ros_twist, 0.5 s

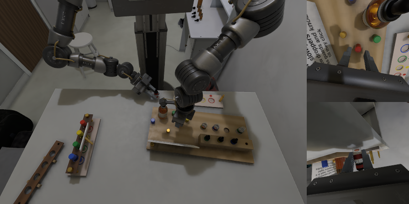R 364 -17 25, 47 70 -53, -83 56 0, 23. L 548 73 64, 0 0 -100, -84 55 0, 36. Base. Camera 819 -66 666, -54 4 -84, 10 100 -1

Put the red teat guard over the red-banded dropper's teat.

right_twist: {linear: {x: 0.000, y: 0.000, z: 0.000}, angular: {x: 0.00, y: 0.00, z: 0.00}}
right_gripper: {position: 0.000}
left_twist: {linear: {x: 0.000, y: -0.001, z: -0.051}, angular: {x: 0.00, y: 0.00, z: 0.00}}
left_gripper: {position: 0.036}
cmd_vel: {linear: {x: 0.000, y: 0.000}, angular: {z: 0.000}}
